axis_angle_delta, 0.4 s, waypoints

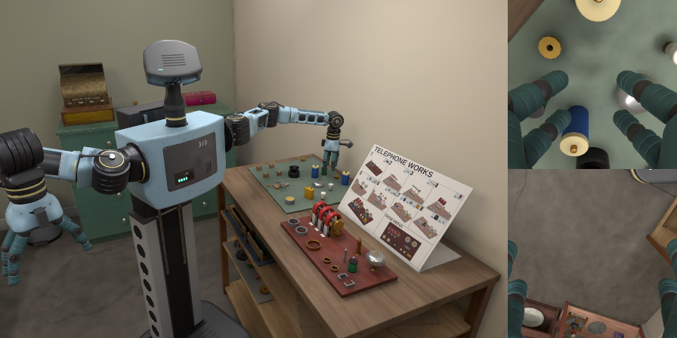R 249 -458 312, 0 1 -100, 0 100 1, 112, tips 19 -66 131, 19 66 131, -19 66 131, -19 -66 131. L 181 734 92, 0 -1 -100, 34 -94 1, 36, tips 19 26 131, 19 -26 131, -19 -26 131, -19 26 131. Base. Camera 905 -580 735, -62 67 -41, 74 67 -1

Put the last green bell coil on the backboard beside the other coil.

right position: 0.1 0.0 0.0; rotation: -0.90 -0.40 -0.16 0.4; thumb: 0.0 0.0 0.0; index: 0.0 0.0 0.0; middle: 0.0 0.0 0.0; ring: 0.0 0.0 0.0
left position: -4.1 5.9 -2.2; rotation: 0.33 0.01 -0.95 1.6; gripper: 3.7; thumb: 0.0 0.0 0.0; index: 0.0 0.0 0.0; middle: 0.0 0.0 0.0; ring: 0.0 0.0 0.0
base: 0.0 0.0 0.0
